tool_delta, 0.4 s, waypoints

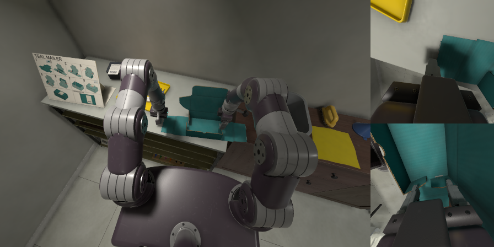R 218 736 456, -3 100 3, 14 -3 99, 70. L -154 782 491, -8 100 1, 99 8 -13, 0. Base. Head 9 59. Camera 1671, 0 86 52, 100 0 0

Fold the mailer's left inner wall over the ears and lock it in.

R499498511503501500501 L501507528502501500501 B500500500
